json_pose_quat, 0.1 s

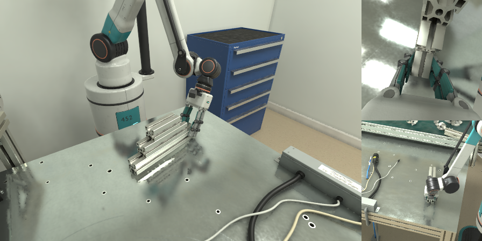R 488 111 35, 9 -48 -87, -98 -18 0, 45. Camera 1012 -310 505, -68 50 -54, 59 81 0
{"arm": {"position": [0.488, 0.111, 0.035], "rotation": [0.162, 0.744, -0.618, 0.195], "gripper": 0.045}}

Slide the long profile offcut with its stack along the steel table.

{"arm": {"position": [0.469, 0.129, 0.034], "rotation": [0.158, 0.751, -0.612, 0.193], "gripper": 0.030}}
